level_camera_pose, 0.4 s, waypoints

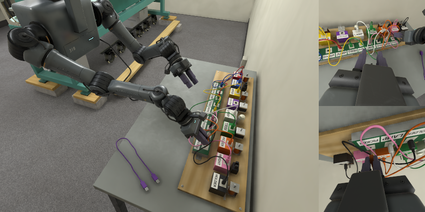R 194 650 464, 65 71 -26, 38 0 93, 12. L 160 551 730, 58 54 -61, -73 0 -69, 33. Base. Camera 734, 0 69 72, 100 0 0
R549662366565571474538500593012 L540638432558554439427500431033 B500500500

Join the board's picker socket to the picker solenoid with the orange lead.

R548651367565571474538500593000 L540638433
